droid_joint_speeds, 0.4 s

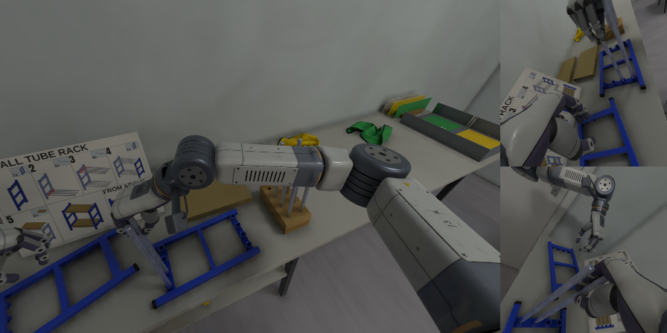R joints 82 3 -83 100 83 -48 -4, 370 234 242, 2 22 -97, -14 97 22, 3, tips 15 38 124, 24 57 125, 7 57 125, -10 43 56, -22 42 51. L joints -46 52 66 125 95 -83 -31, 309 455 205, 0 0 -100, -83 56 0, 30, tips 16 -24 124, 24 -70 126, 6 -70 125, -10 -40 66, -21 -39 60. Torso joints 663. Base. Camera 134 0 632, 75 0 -66, 0 -100 0

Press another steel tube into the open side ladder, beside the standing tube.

[-0.13, 0.00, -0.09, -0.05, -0.09, 0.08, -0.07, 1.00, 0.003, -0.002, 0.001, 0.000, 0.000, 0.000, -0.001, -0.004, -0.002, 0.000, 0.000, 0.000, 0.000, 0.000, 0.000, 0.00, 0.02, -0.02, -0.03, 0.00, 0.01, -0.01, 0.68, 0.000, 0.000, 0.000, 0.000, 0.000, 0.000, 0.000, 0.000, 0.000, 0.000, 0.000, 0.000, 0.000, 0.000, 0.000, 0.000, 0.000, 0.000, 0.000]
